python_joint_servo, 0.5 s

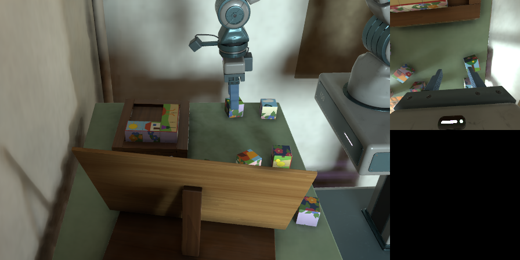R joints -8 21 -5 124 4 40 4, 443 27 83, -9 1 -100, -8 -100 0, 62. Torso joints 400. Camera 614 898 612, -7 -81 -58, -100 7 3
arm.servo_j([-0.133, 0.369, -0.084, 2.163, 0.070, 0.703, 0.075])
arm.gripper.move(0.062)
torso.move(0.400)

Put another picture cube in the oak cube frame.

arm.servo_j([-0.066, 0.232, -0.113, 2.447, 0.050, 0.611, -0.013])
